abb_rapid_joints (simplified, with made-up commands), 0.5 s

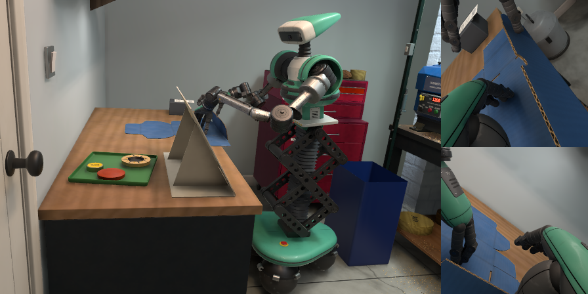R joints 28 38 -47 133 -16 -78 61, 493 -99 927, 53 -1 -85, 85 -3 53, 95, tips 17 -5 125, 21 104 125, 4 106 125, -13 107 122, -28 104 102. L joints 54 26 -47 87 72 -72 -49, 538 27 854, 15 -1 -99, -6 100 -2, 96, tips 15 13 122, 21 -106 124, 5 -108 125, -12 -107 122, -28 -104 102. Torso joints 238. Base. Camera 854 1798 1303, -22 -93 -28, -98 20 8
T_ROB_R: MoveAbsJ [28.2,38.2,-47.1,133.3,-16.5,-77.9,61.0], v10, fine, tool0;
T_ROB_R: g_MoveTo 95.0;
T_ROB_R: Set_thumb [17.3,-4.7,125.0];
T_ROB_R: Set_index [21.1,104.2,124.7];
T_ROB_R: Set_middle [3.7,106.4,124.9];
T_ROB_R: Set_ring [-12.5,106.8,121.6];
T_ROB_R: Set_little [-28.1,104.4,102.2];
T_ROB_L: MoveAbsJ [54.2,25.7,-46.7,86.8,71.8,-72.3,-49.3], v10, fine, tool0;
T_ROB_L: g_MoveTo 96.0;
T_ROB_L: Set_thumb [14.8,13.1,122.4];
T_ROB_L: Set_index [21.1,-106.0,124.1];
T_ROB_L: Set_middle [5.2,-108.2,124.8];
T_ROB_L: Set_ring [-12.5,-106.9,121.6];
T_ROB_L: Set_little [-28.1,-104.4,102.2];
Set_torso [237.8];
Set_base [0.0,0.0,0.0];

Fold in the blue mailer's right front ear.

T_ROB_R: MoveAbsJ [21.2,46.6,-46.6,138.1,-21.9,-72.8,66.8], v80, fine, tool0;
T_ROB_R: g_MoveTo 96.0;
T_ROB_R: Set_thumb [14.9,-11.6,122.7];
T_ROB_R: Set_index [21.2,105.8,124.5];
T_ROB_R: Set_middle [3.7,106.0,125.0];
T_ROB_R: Set_ring [-12.6,106.7,121.6];
T_ROB_R: Set_little [-28.2,104.3,102.2];
T_ROB_L: MoveAbsJ [53.3,25.6,-46.7,85.9,72.3,-71.6,-50.3], v20, fine, tool0;
T_ROB_L: g_MoveTo 89.8;
T_ROB_L: Set_thumb [19.6,7.3,123.2];
T_ROB_L: Set_index [21.1,-105.7,124.2];
T_ROB_L: Set_middle [5.0,-102.0,126.7];
Set_base [-0.2,0.0,0.0];
